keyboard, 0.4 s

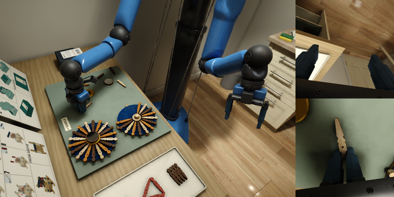R -257 661 551, 0 100 0, 83 0 -56, 12. L 380 492 399, 5 91 -40, 78 -29 -55, 94. Base. Camera 693, 6 72 70, 100 -8 0

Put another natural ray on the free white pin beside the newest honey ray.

R> d1 r7 x12
